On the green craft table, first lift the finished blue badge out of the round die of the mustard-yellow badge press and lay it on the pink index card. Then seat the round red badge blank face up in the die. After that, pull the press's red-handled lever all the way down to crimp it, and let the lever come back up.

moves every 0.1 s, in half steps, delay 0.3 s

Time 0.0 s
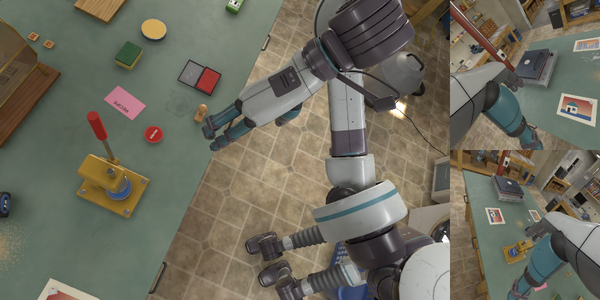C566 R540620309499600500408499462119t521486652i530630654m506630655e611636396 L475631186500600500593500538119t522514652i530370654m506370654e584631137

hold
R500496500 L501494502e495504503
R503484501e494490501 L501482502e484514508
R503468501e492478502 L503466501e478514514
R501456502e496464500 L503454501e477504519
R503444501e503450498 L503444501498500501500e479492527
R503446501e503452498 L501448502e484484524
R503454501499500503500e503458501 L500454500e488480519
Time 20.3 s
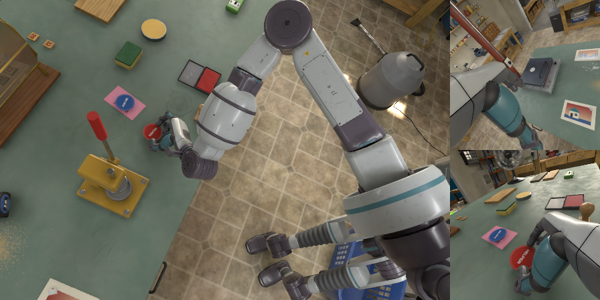C566 R493740353430570515521500598029t524524636i524592636m508554583e574635389 L475600186500600500593500538119t522514652i530370654m506370654e573622152

hold
hold
R497496480
R498492459500502500500
R499492437e435464444
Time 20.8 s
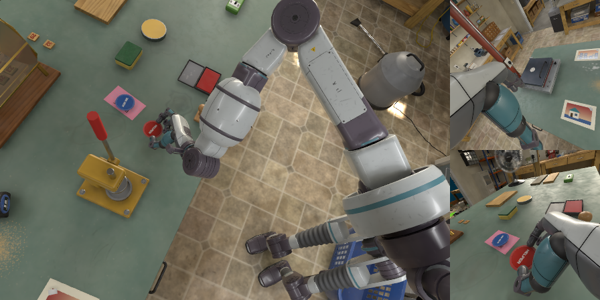C566 R493735353430570515522500598029t524524636i524592636m508555581e576633390 L475600186500600500593500538119t522514652i530370654m506370654e573622152

R498498424500504500500e412444418
R493500408500504500500
R494502398499504498500
R496502394499504498500
R496498394499504498500
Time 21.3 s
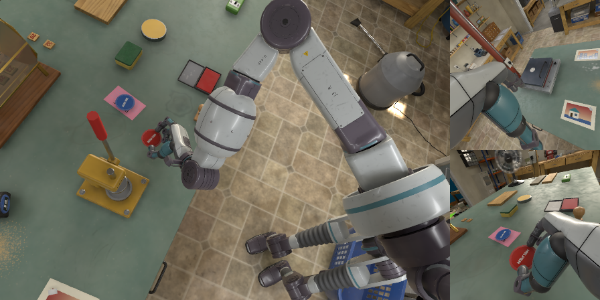C566 R492733342430570517523500597029t524524636i524592636m508555581e565628380 L475600186500600500593500538119t522514652i530370654m506370654e573622152

R498496393499504498500
R499494395499504498500
R497496403499504498500
R491496414e462500423
R480498442500502500500e474504446
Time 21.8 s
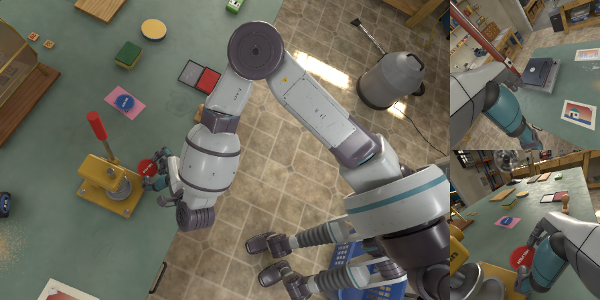C566 R491734315431570519527500596029t524524636i524592636m508555581e543622354 L475600186500600500593500538119t522514652i530370654m506370654e573622152

R471500471500502500500e486506473
R474500492e496500493
Re499500498
hold
hold
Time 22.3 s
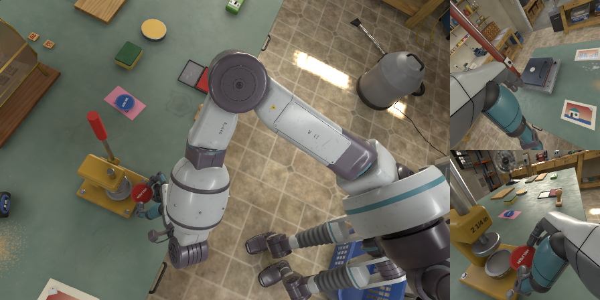C566 R489733297432570521530500595029t524524636i524592636m508555581e534623336 L475600186500600500592500538119t522514652i530370654m506370654e573622152

R480500505
R460502511
R442504517t501503499
R441506518
R447506516
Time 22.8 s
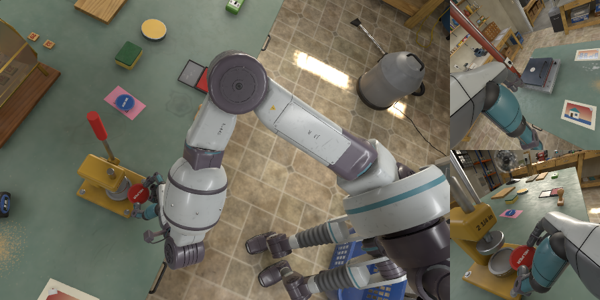C566 R487733296432570521530500595029t524524636i524592636m508555581e534623336 L475600186500600500592500538119t522514652i530370654m506370654e573622152

R461506512
R476508507
R490512504
R498514501
R500512500t500502499
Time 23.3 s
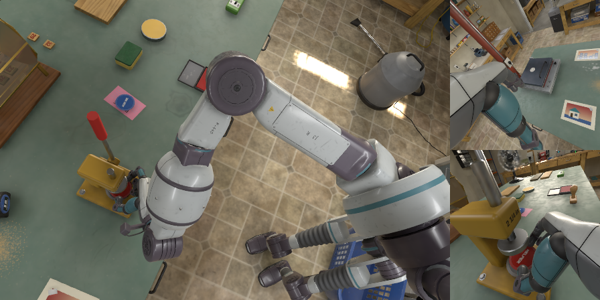C566 R472735301432570521530500595029t525524636i524592636m508555581e534623335 L475600186500600500593500538119t522514652i530370654m506370654e573622152

Rt500501500i500499500
R500498500t500500501i500500501
R500492500t500499502i500501502
R503488501t499498503i499502503
R506482499t499498502i499502502m500499505e506492510
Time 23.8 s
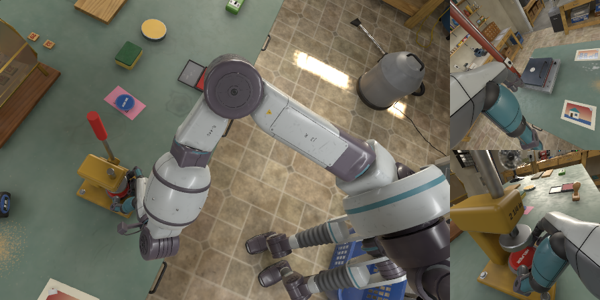C566 R471737301432570521530500595029t525524635i524592636m508555581e533625334 L475600186500600500593500538119t522514652i530370654m506370654e573622152

R512476497t499498501m500500507e508490514
R530478491i500501500m500500508e507492512
R550482486m500500507
R570482480
R577476476m500500503
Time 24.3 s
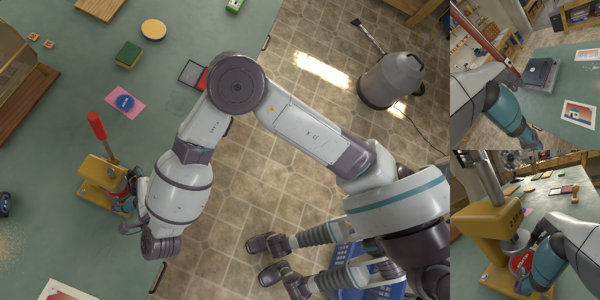C566 R472734301432570521530500595032t524522638i524594639m508554585e534623336 L475600186500600500593500538119t522514652i530370654m506370654e573622152

R574474478
R561478481
R535488488
R511496495
hold
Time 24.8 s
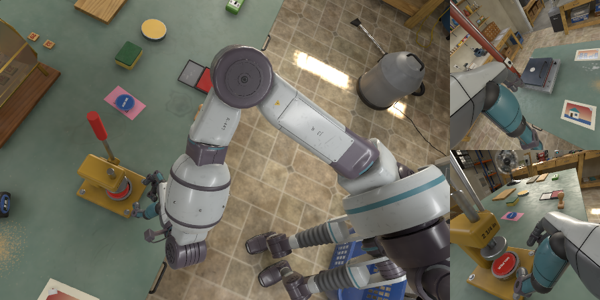C566 R489728296432570521529500596033t523521638i524595639m508554593e536619338 L475600186500600500593500538119t522514652i530370654m506370654e573622152

hold
Re501508509
R502500499e502524522
Re503544536
Re504550537
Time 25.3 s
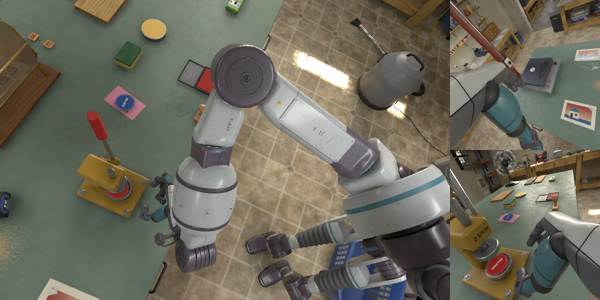C566 R493726295432570521530500595033t523521638i524595639m508554593e536618337 L475600186500600500593500538119t522514652i530370654m506370654e573622152

Re506552541
Re507552538
Re506540529
hold
hold
